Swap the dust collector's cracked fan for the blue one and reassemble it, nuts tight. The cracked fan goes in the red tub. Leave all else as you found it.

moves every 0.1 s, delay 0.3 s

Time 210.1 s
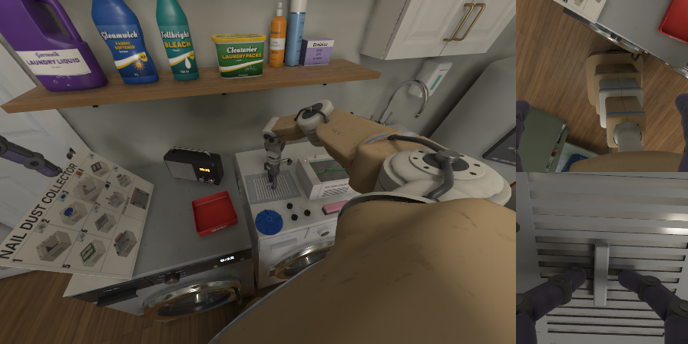C544 R518656391500600500519500402028t500477646i500522646e541554351 L416539280500600500571500571126t500575646i500426647e438477217 E455544

R515460498
R526457499
R536458500
R543462500499500499500
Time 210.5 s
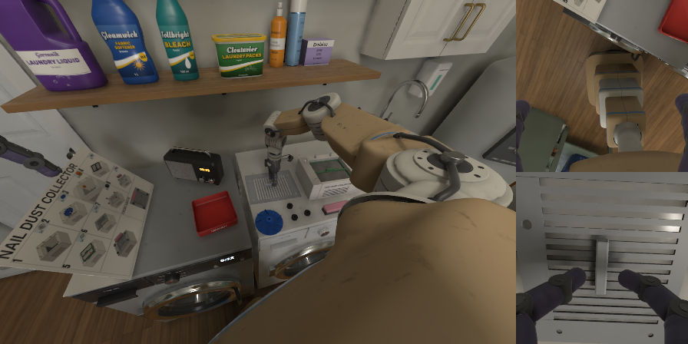C544 R519649391500600501519501402028t500478646i500522646e546549352 L416539280500600500571500571126t500575646i500426647e438477216 E455544

R547466500
R549470501
R552473501
R553478501
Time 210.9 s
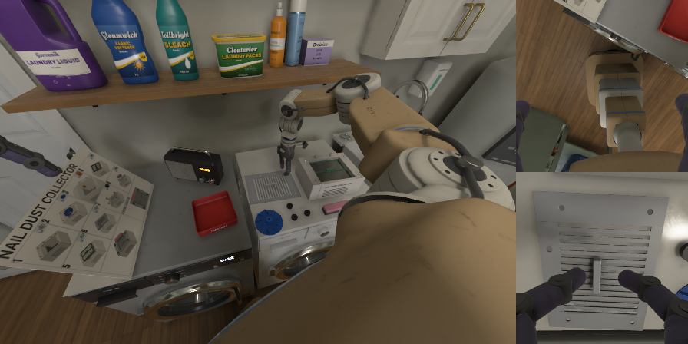C544 R533631392500600501519501402028t500478646i500522646e562538351 L416539280500600500571500571126t500575646i500426647e437477217 E455544

R554483501
R555489501
R556495501
R551503501
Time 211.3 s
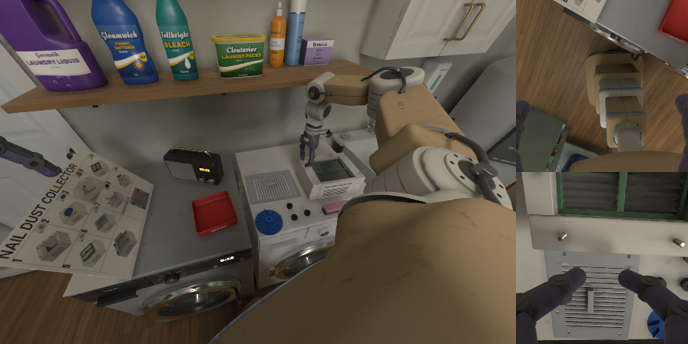C544 R555621393499600500519501402028t500478646i500522646e577534347 L416539280500600500571500571126t500575646i500426647e437477217 E455544

R540510500
R524510499
R510504499
R502500498
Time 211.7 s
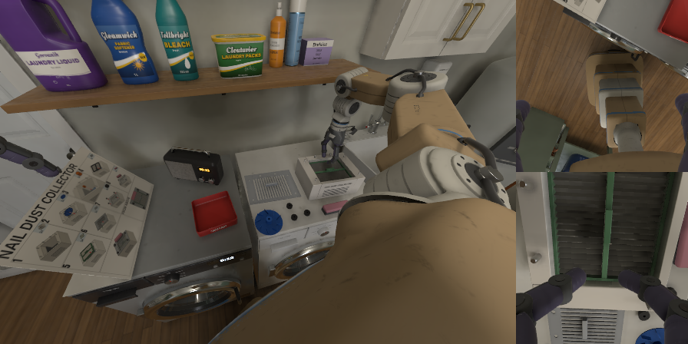C544 R578619395499600500519500402028t500478646i500522646e584536344 L416539280500600500571500571126t500575646i500426647e437477217 E455544

hold
R500498498
R500498498500501500500
hold
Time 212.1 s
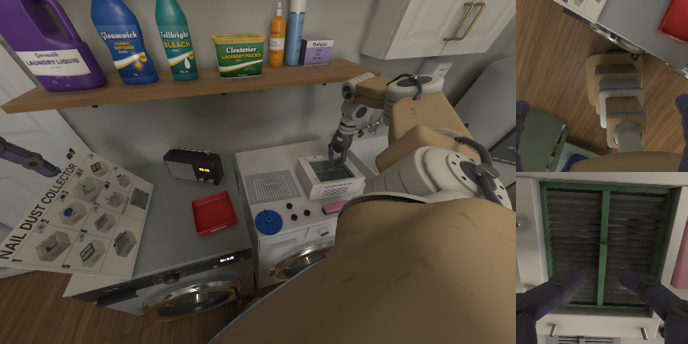C544 R584622395500600500519500402028t500478646i500522646e584537343 L415539280500600500571500571126t500575646i500426647e437477217 E455544

hold
R499503497t500502500i500495499
R499509496500501500500t500512496i500481493
R499512496t500505499i500492498
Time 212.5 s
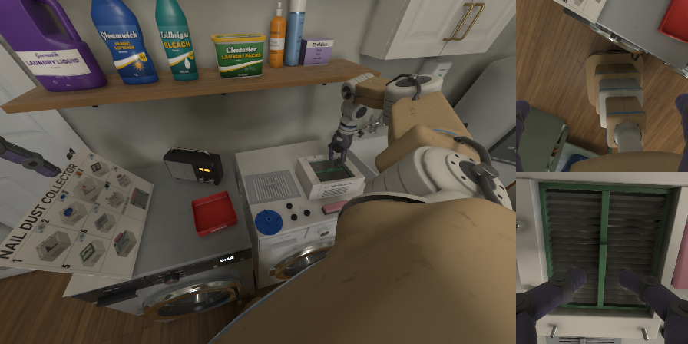C544 R584623395500600500519500402028t500478646i500522646e584537344 L415539280500600500571500571126t500575646i500426647e437477217 E455544

R500511497t500515494i500479491
R500511497501500500500t500494503i500510504
R500511497
R500510497t500490504
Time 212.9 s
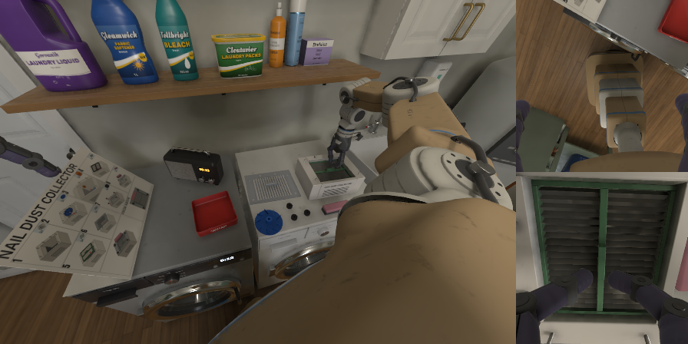C544 R584626395500600499518499402008t500485643i500511643e583538344 L415539280500600500571500571126t500575646i500426647e437477217 E455544

R500509498i500507502
hold
R499500498
hold
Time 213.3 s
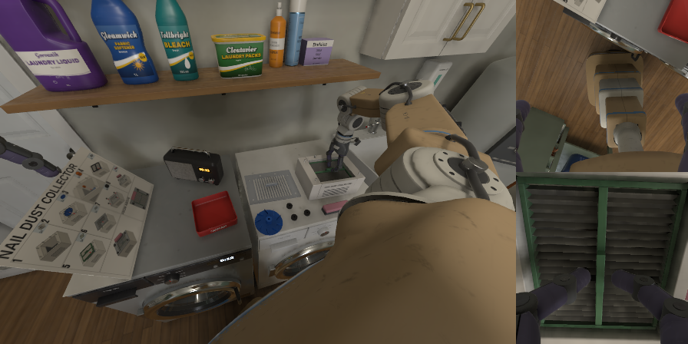C544 R584632394500600500518500402021t500481646i500518646e583540344 L415539280500600500571500571126t500575646i500426647e437477217 E455544

hold
hold
hold
hold
R499497498
